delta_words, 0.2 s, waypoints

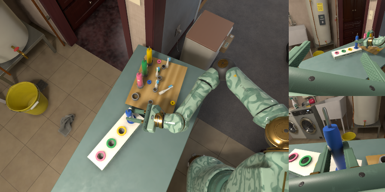R -85 802 220, -95 22 22, 23 0 97, 26. L 22 573 -332, -51 7 86, 84 28 47, 110. Base. Camera 1781, -3 93 36, 100 3 0

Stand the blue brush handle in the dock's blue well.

R right 1 down 6 tipaway 0 close 26 L right 0 B500500500
